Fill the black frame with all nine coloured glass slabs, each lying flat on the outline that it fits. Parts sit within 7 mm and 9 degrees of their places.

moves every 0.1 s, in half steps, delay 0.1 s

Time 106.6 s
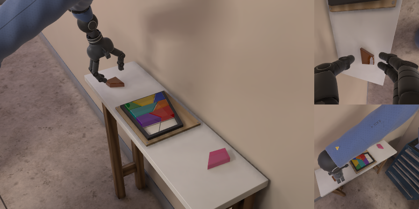C535 R445682568521595524418530452066t500455676i515543678m485543678e460543462

R483506523498482496500
R492500511
R495498503
hold
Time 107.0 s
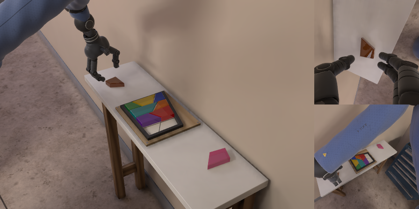C535 R441684575520595524427531439066t500455676i515543678m485543678e459543471

hold
hold
hold
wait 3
R504502503490500507500
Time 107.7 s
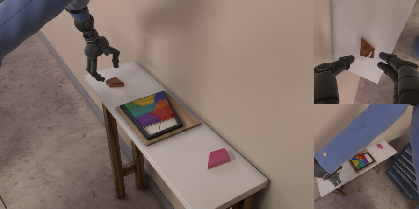C535 R441684575520595525427531439066t500455676i515543678m485543678e459543471

R509508509480500517500
R511514512477500521500
R511520512476500519500
R511522512476500519500
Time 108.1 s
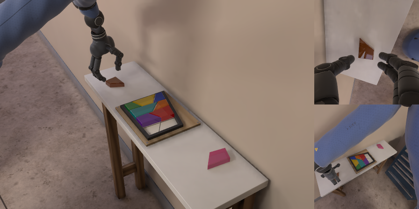C535 R443688577507599509424511436066t500455676i515543678m485543678e458544479

R510524511478500518500
R505530504488500511500t500504500i500497500m500497500
R500532500t500503500
R498522496t500507499i500494499m500494499
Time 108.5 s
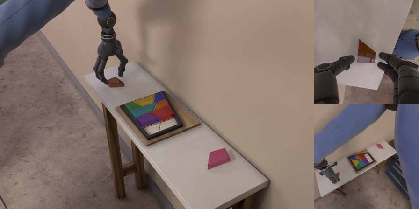C535 R445694578498600498424497435063t500456676i515542678m485542678e458547488

R496510497t500501500i500499500m500499500
R496502500500500500500
hold
hold
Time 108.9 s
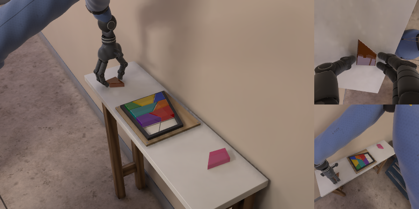C535 R444697579498600498424497435059t500458676i515540678m485540678e459548489

hold
Rt500504500i500496500m500496500
Rt500505500i500495500m500495500
Rm500495500
Rt500499500i500496500m500495500
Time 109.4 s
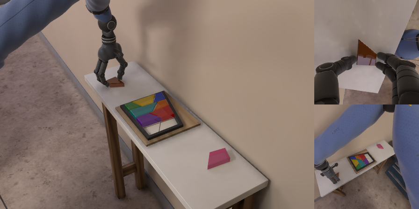C535 R445697579498600498424497435053t500461676i515537678m485537678e459549489

Rt500510498i500493499m500493499
Rt500521494i500485496m500485496
Rt500530490i500480494m500480494
Rt500528491
Ri500480495m500479495
R496494497m500480495
R498488496t500526492
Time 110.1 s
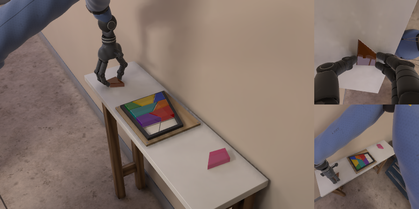C535 R444697578498600498424497435049t500463676i515535678m485535678e459548489

R499472498i500481496
R498454496500498500500t500525493m500481495
R503434485502490499500i500481495
R514428466503482501500t500524493
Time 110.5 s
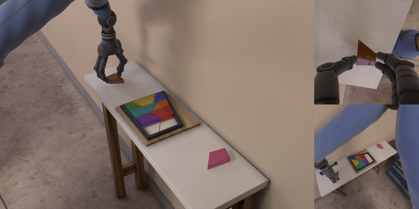C535 R445691578498600498425497434049t500463676i515535678m485535678e458546487

R528444438503474501500
R539470416503466501500t500523493i500482495m500482495
R546488408503462501500
R546494408503460501500
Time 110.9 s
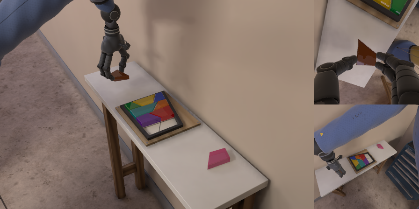C535 R452681563497600501441499419049t500463676i515535678m485535678e459542468

R544496409504460500500
R542496408504458498500
R542496408503458496500e482486423
R543496407502460499500e470472430
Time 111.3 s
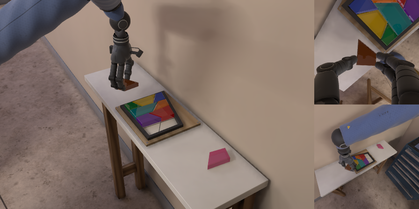C535 R463682541496600504473503404049t500463676i515535678m485535678e459544440

R544494404504458498500e472482422
R546496403504458498500
R548496402503458496500
R545496406503458496500
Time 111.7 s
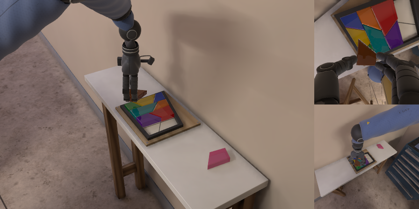C535 R473681523495600506500506400049t500463676i515535678m485535678e455542425

R543496407503458496500
R543498407504458498500
R543506410505460497500
R539512416504464495500
